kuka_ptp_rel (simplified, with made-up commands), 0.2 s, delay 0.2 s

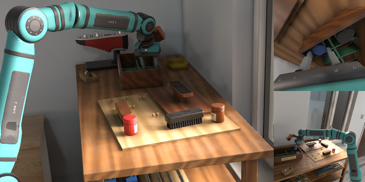R joints -4 16 88 10 61 -37, 867 92 888, 24 18 -95, -60 80 0, 50. Base. Camera -364 -1482 1472, 56 76 -33, 79 -61 -7

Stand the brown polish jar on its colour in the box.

PTP_REL {A1 3.32, A2 -0.98, A3 0.59, A4 0.93, A5 0.83, A6 -1.84}
